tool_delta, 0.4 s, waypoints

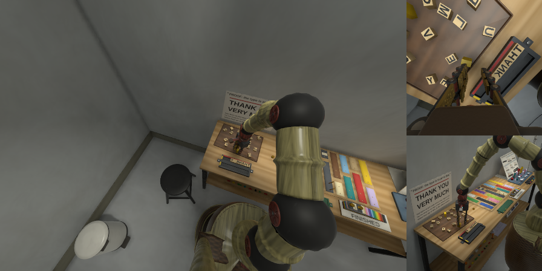R 249 883 445, 0 100 1, 26 1 -97, 33. Base. Camera 956, 0 84 54, 100 0 0

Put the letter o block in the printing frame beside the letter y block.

R578451501500500411500 B500500500
